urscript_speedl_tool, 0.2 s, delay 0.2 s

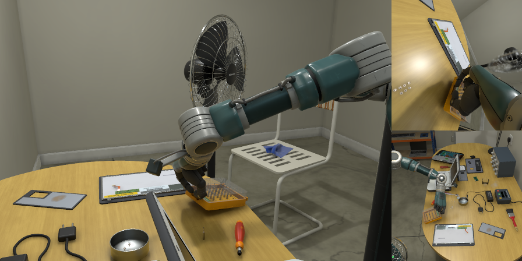R 2 375 735, 30 94 18, -50 0 86, 4, tips 19 33 107, 20 59 109, 7 45 62, -10 43 56, -22 41 51. Camera 413, 0 29 96, 100 0 0

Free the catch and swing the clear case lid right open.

speedl(in_tool([0.006, 0.002, 0.017, -0.02, 0.27, 0.01]), a=5)
rq_move(254)
set_thumb([0.000, 0.000, 0.000])
set_index([0.000, 0.000, 0.000])
set_middle([0.000, 0.000, 0.000])
set_ring([0.000, 0.000, 0.000])
set_little([0.000, 0.000, 0.000])
